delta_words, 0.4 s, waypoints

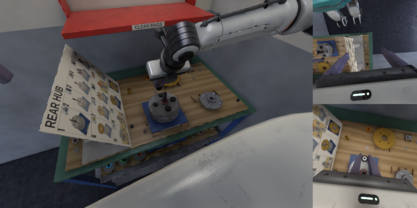R 11 336 381, -17 86 47, 94 0 34, 25. L -321 118 129, 0 100 0, -91 0 -40, 128. Base. Head -24 52. Camera 500, 0 79 62, 100 0 0

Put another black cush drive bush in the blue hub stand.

R right 10 down 23 near 15 tipaway 0 close 25 L right 0 tipaway 0 B500500500 E500500
